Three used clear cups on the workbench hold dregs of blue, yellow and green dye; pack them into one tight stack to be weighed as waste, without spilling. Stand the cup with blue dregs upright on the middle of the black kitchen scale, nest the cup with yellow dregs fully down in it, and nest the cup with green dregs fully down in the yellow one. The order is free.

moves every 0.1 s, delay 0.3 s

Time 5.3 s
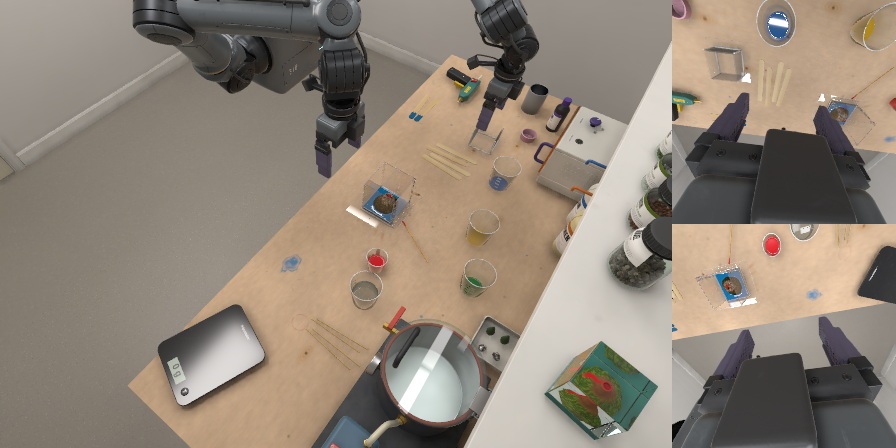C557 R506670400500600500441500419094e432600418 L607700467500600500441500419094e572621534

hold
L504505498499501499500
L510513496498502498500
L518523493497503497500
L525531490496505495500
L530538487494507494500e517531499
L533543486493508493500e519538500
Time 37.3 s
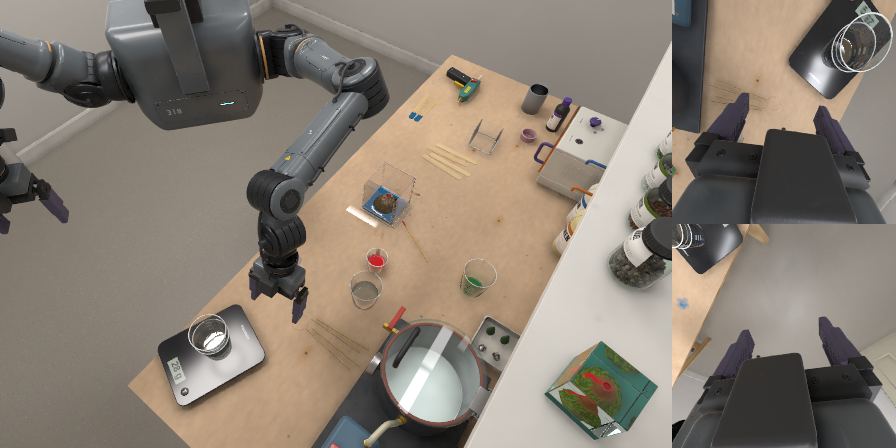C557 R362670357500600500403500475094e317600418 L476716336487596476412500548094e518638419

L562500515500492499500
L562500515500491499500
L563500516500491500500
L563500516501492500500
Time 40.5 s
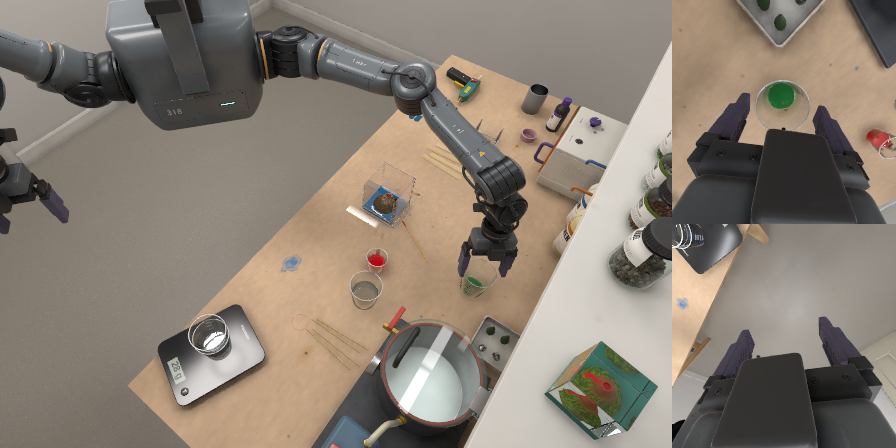C557 R362670357500600500403500475094e317600418 L595740369500597474400500500091e548660444

L501500500500500500497
hold
L500500500500500500497
hold
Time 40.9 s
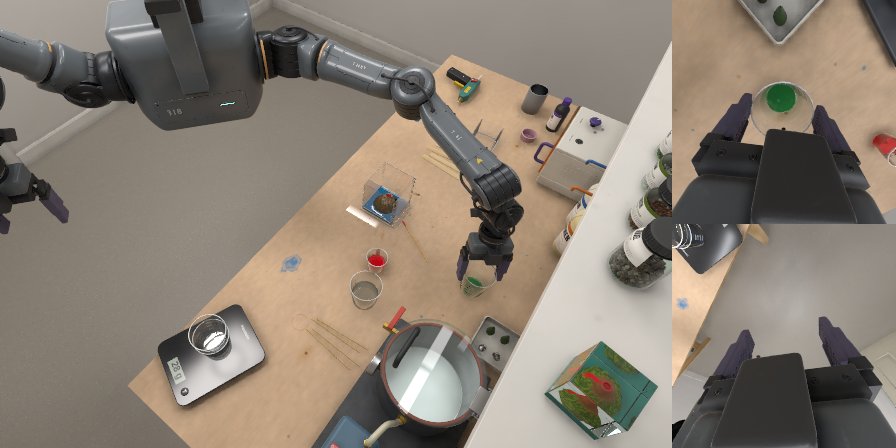C557 R362670357500600500403500475094e317600418 L595744369500597474400499500087e548662444

L500500500500500500497
hold
hold
L500489500
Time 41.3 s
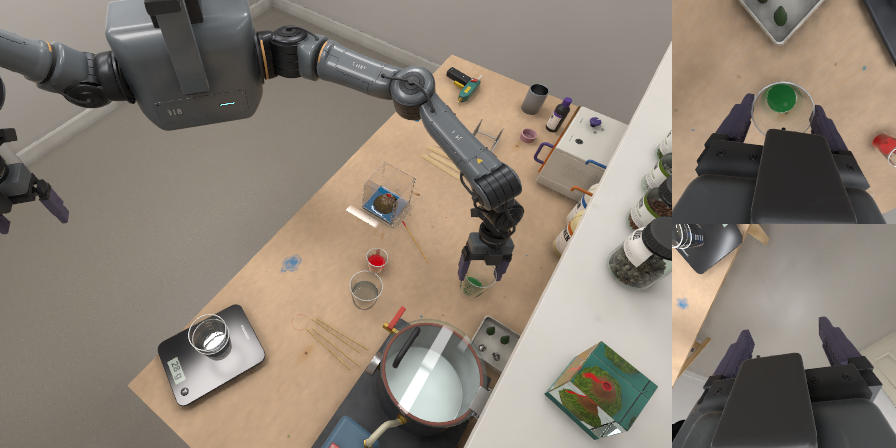C557 R362670357500600500403500475094e317600418 L595744369500597474400499500081e548662443

L500477500
L500464500
L499455500500501500500
L497450499500503500500
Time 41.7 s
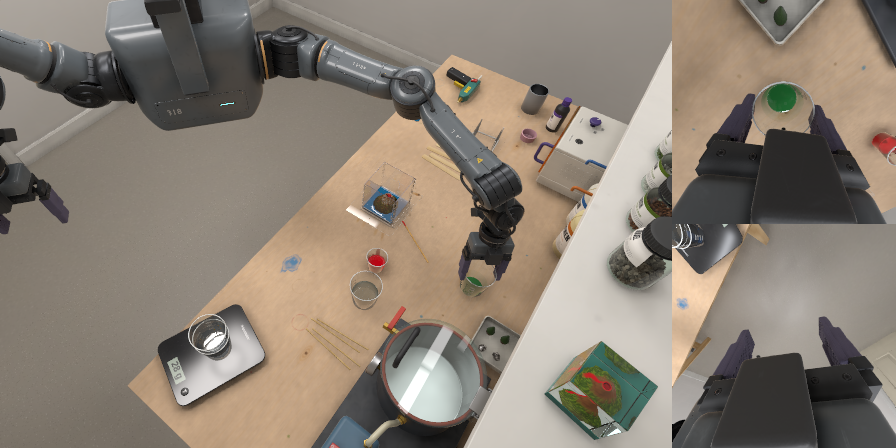C557 R362670357500600500403500475094e317600418 L595742369500597474400499500079e548661444

L493451498500505500500e492472496
L485456495500505500500e493474498
L478463493500505500500
L468470490500506500500
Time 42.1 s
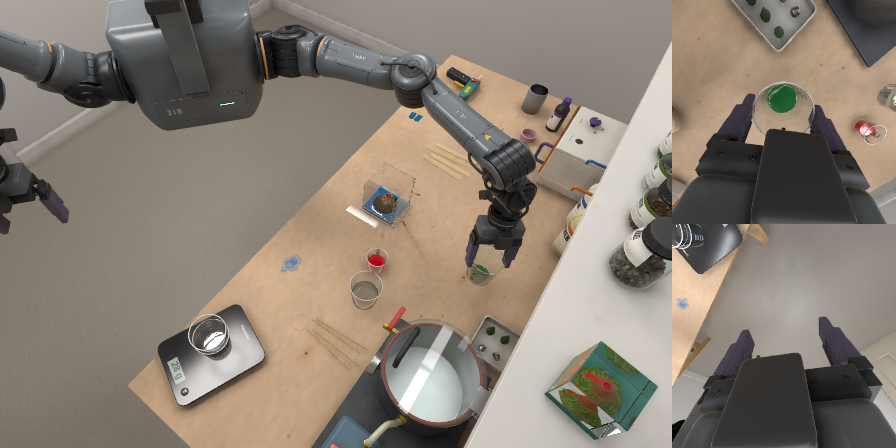C557 R362670357500600500403500475094e317600418 L595724369499597474400500501079e547652444

L458476487500506500500
L449482483500506500500e498484504
L442488481501506500500e495485502
L438494480500506500500e495490497
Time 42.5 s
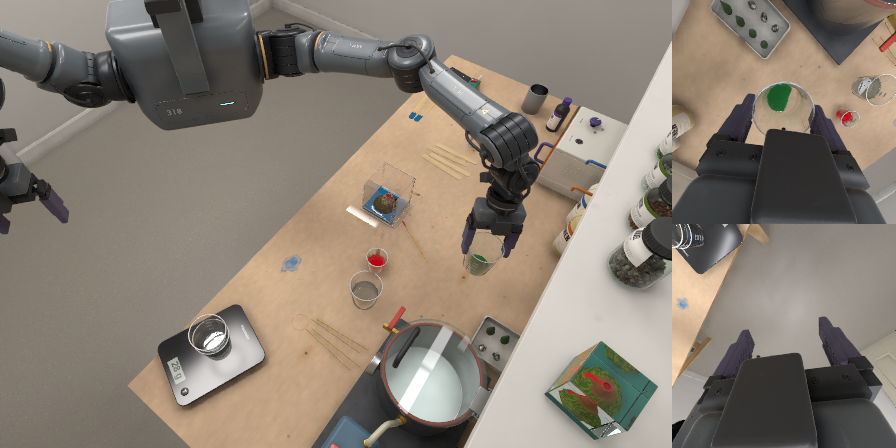C557 R363670357500600500403500475094e317600417 L585707366497596474400500510079e545642445

L436499479500507501500e493495493
L437500479500507501500e490496487
L437500479500506500500e486492484
L437500479500506500500e482489483
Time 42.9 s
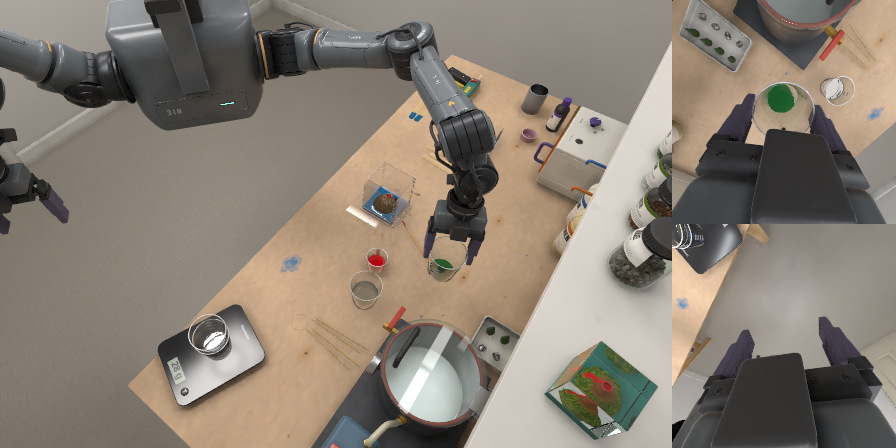C557 R362670357500600500403500475094e317600417 L560701358496597475402501519079e543637446

L437500480500507501500e480492479
L437500480500507501500e478496477
L437500479500507500500e474497475
L437500479500506500500e471498474
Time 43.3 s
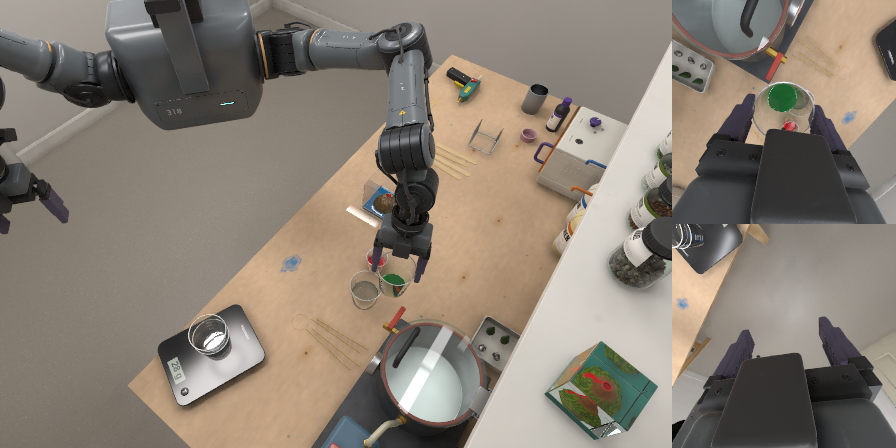C557 R362670357500600500403500475094e317600417 L532701348493597475404501528079e537633439

L437500479500506500500e467499473
L437500479500506500500e463499474
L437500480500505501500e460500475
L438500480499505501500e458502476
